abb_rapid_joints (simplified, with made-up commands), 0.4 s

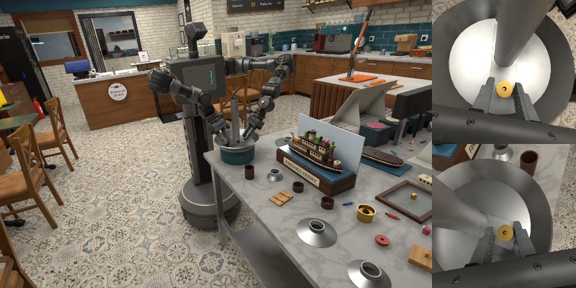R joints 99 8 -121 114 -44 -38 -26, 522 3 121, 51 33 -79, 55 -84 0, 33. L joints 95 36 -120 101 -30 18 -115, 517 122 120, -6 -61 -79, -100 8 1, 33. Torso joints 754. Base. Camera 1598 -412 680, -85 28 -44, 35 93 -9
T_ROB_R: MoveAbsJ [98.5,7.9,-120.6,114.0,-44.1,-38.3,-26.2], v10, fine, tool0;
T_ROB_R: g_MoveTo 32.6;
T_ROB_L: MoveAbsJ [95.5,35.9,-119.6,101.0,-30.0,18.1,-115.1], v10, fine, tool0;
T_ROB_L: g_MoveTo 32.7;
Set_torso [753.7];
Set_base [0.0,0.0,0.0];

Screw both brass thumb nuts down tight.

T_ROB_R: MoveAbsJ [97.0,16.2,-120.7,112.2,-29.6,-27.3,-57.2], v100, fine, tool0;
T_ROB_L: MoveAbsJ [93.2,40.1,-116.4,110.5,-28.9,-0.3,-98.6], v100, fine, tool0;
Set_base [-0.2,0.0,0.0];
